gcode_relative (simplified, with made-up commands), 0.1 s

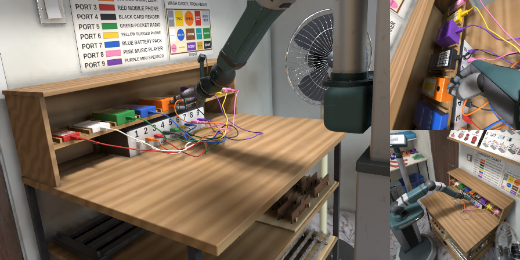R 167 796 916, -40 89 -20, 77 21 -60, 0, tips 18 41 123, 23 51 124, 6 57 126. Base. Camera -702 6 1117, 75 61 -25, 61 -79 -8

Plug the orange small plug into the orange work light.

M100 (middle) 0.3 0.0 1.0
